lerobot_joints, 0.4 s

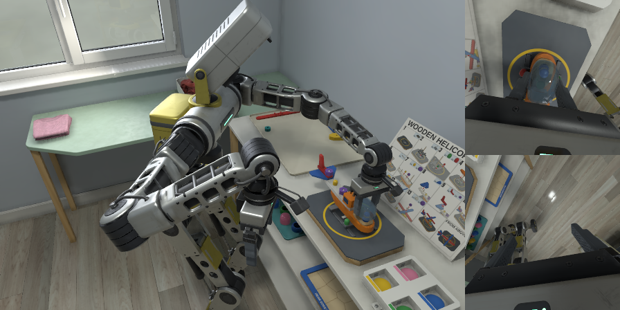R joints 135 82 -107 110 106 -114 30, 331 -399 340, 0 0 -100, 0 -100 0, 110. L joints 88 0 -100 46 96 -81 -6, 560 14 119, 0 0 -100, -78 -62 0, 49. Torso joints 391. Base. Camera 476 -904 917, -30 77 -57, 94 34 -4
{"right_j1.pos": 135.4, "right_j2.pos": 81.9, "right_j3.pos": -106.6, "right_j4.pos": 109.7, "right_j5.pos": 106.2, "right_j6.pos": -114.4, "right_j7.pos": 30.4, "right_grip.pos": 100, "left_j1.pos": 87.8, "left_j2.pos": 0.3, "left_j3.pos": -100.0, "left_j4.pos": 46.3, "left_j5.pos": 95.6, "left_j6.pos": -81.3, "left_j7.pos": -5.9, "left_grip.pos": 45, "t1.pos": 391.4, "forward.pos": 0.0, "left.pos": 0.0, "turn_left.pos": 0.0}

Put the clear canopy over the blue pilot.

{"right_j1.pos": 135.4, "right_j2.pos": 81.9, "right_j3.pos": -106.6, "right_j4.pos": 109.7, "right_j5.pos": 106.2, "right_j6.pos": -114.4, "right_j7.pos": 30.4, "right_grip.pos": 100, "left_j1.pos": 86.5, "left_j2.pos": 0.0, "left_j3.pos": -100.2, "left_j4.pos": 45.6, "left_j5.pos": 94.9, "left_j6.pos": -80.4, "left_j7.pos": -6.1, "left_grip.pos": 39, "t1.pos": 391.4, "forward.pos": -0.1, "left.pos": 0.1, "turn_left.pos": 0.0}
